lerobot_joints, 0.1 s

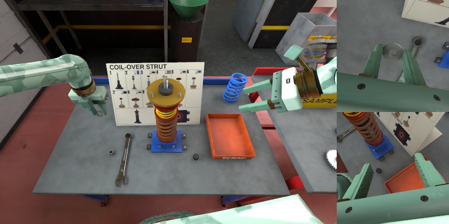R joints 91 96 -91 132 118 -49 -17, 400 -294 314, 41 57 -71, 82 -58 1, 70. L joints 94 31 -107 80 115 -84 63, 552 198 167, 0 0 -100, -17 -98 0, 33. Torso joints 317. Base. Head -10 53. Camera 147 -13 644, 59 -11 -80, -17 -98 0
{"right_j1.pos": 91.3, "right_j2.pos": 96.5, "right_j3.pos": -91.3, "right_j4.pos": 131.5, "right_j5.pos": 118.3, "right_j6.pos": -48.9, "right_j7.pos": -16.9, "right_grip.pos": 64, "left_j1.pos": 94.4, "left_j2.pos": 31.5, "left_j3.pos": -107.2, "left_j4.pos": 79.5, "left_j5.pos": 114.7, "left_j6.pos": -84.2, "left_j7.pos": 62.7, "left_grip.pos": 30, "t1.pos": 316.6, "forward.pos": 0.0, "left.pos": 0.0, "turn_left.pos": 0.0, "pan.pos": -10.1, "tilt.pos": 53.0}

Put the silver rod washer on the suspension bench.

{"right_j1.pos": 91.3, "right_j2.pos": 96.5, "right_j3.pos": -91.3, "right_j4.pos": 131.5, "right_j5.pos": 118.3, "right_j6.pos": -48.8, "right_j7.pos": -17.0, "right_grip.pos": 64, "left_j1.pos": 88.9, "left_j2.pos": 30.9, "left_j3.pos": -107.6, "left_j4.pos": 72.3, "left_j5.pos": 111.0, "left_j6.pos": -78.5, "left_j7.pos": 55.2, "left_grip.pos": 21, "t1.pos": 316.8, "forward.pos": -0.1, "left.pos": 0.0, "turn_left.pos": 0.0, "pan.pos": -9.9, "tilt.pos": 53.0}
